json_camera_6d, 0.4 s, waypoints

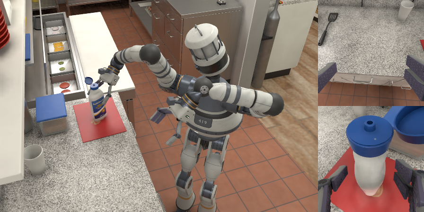R -307 -40 1524, -49 87 0, -75 -42 52, 89. L 5 99 1129, -66 71 24, -38 -59 71, 120. Camera 1981, 0 -77 -64
{"right": {"position": [-0.307, -0.040, 1.524], "rotation": [-0.453, -0.256, -0.854, -0.746, -0.416, 0.520], "gripper": 0.089}, "left": {"position": [0.005, 0.099, 1.129], "rotation": [-0.650, -0.378, -0.660, -0.381, -0.589, 0.713], "gripper": 0.120}}

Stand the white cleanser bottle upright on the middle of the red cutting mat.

{"right": {"position": [-0.273, -0.094, 1.532], "rotation": [-0.448, -0.255, -0.857, -0.751, -0.413, 0.515], "gripper": 0.105}, "left": {"position": [0.005, 0.098, 1.129], "rotation": [-0.649, -0.379, -0.660, -0.381, -0.588, 0.713], "gripper": 0.120}}
